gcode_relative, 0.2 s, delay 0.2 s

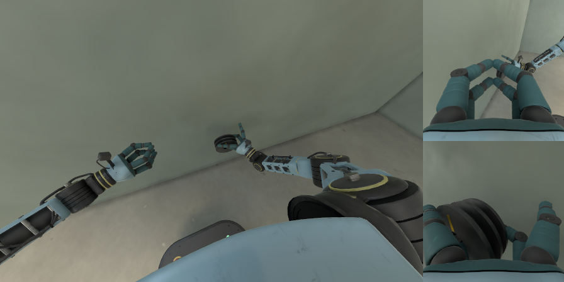R 553 -311 462, 92 37 14, 35 -92 18, 112, tips 19 -93 115, 19 80 125, -19 4 127, -19 -31 131. L 461 62 646, 40 -91 -6, -91 -41 1, 0, tips 19 5 130, 19 -8 130, -19 -7 130, -19 6 130. Base. Head -22 52. Camera 126 -31 1056, 57 -23 -79, -38 -93 0

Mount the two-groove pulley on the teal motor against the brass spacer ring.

T1 G91 G1 X-0.7 Y0.6 Z-1.1 A0.3 B0.2 C0.1 S111.7
T2 G91 G1 X0.0 Y0.0 Z0.0 A0.0 B0.0 C0.0 S0.1
